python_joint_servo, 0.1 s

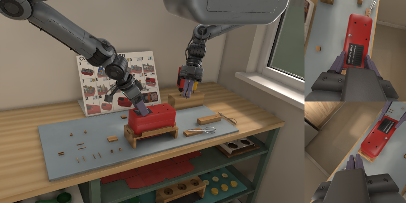R joints 55 42 -99 107 -57 7 10, 225 -88 200, -48 44 -76, 67 74 0, 8. L joints 56 55 -119 120 -18 -23 40, 228 120 164, 2 -50 -87, -100 -5 0, 60. Torso joints 779. Base. Camera -599 491 642, 80 -41 -44, -42 -91 7
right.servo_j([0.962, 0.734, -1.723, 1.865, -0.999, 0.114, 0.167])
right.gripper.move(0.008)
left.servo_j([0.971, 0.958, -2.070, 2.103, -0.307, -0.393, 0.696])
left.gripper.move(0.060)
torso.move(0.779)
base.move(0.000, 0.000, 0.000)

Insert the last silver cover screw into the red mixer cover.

right.servo_j([0.813, 0.839, -1.643, 1.953, -0.788, 0.059, 0.326])
right.gripper.move(0.000)
left.servo_j([0.968, 0.955, -2.071, 2.098, -0.303, -0.394, 0.694])
